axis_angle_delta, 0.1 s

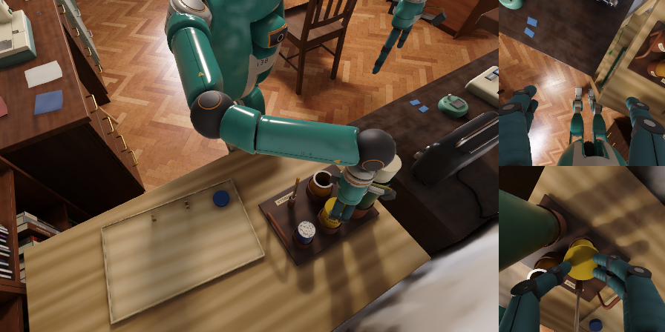R 594 -330 141, 2 1 -100, 28 -96 0, 31, tips 0 -24 145, 12 24 146, -12 23 146. L 489 82 291, 0 -1 -100, 0 -100 1, 126, tips 0 75 145, 12 -74 147, -12 -74 147. Base. Camera 588 -661 742, -35 41 -84, 79 61 -3

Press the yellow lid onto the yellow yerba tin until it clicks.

right position: 0.0 -0.1 -1.5; rotation: -0.49 0.87 0.09 0.4; gripper: 3.4; thumb: 0.0 -0.1 0.1; index: 0.0 0.0 0.0; middle: 0.0 0.2 0.1
left position: 0.2 -0.1 0.0; rotation: 0.82 0.57 0.08 0.1
base: 0.0 0.0 0.0
